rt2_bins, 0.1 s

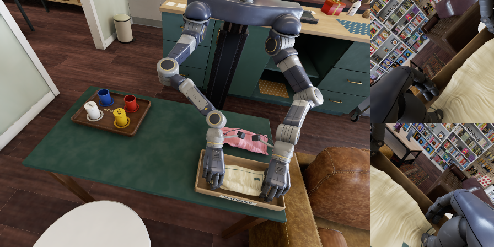R 719 -6 28, 32 0 -95, 93 18 31, 23, tips 15 28 124, 24 65 126, 6 66 125, -10 40 66, -22 39 59. L 721 187 29, 31 0 -95, -93 20 -31, 23, tips 15 -28 124, 24 -65 125, 6 -66 125, -10 -41 66, -22 -39 60. Base. Camera 997 -114 670, -64 -6 -77, -18 98 8

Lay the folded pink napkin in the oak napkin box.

0 126 129 137 128 128 128 190 128 128 128 128 128 128 128 128 128 128 128 128 128 128 128 126 128 137 128 128 128 189 128 128 128 128 128 128 128 128 128 128 128 128 128 128 128 128 128 128
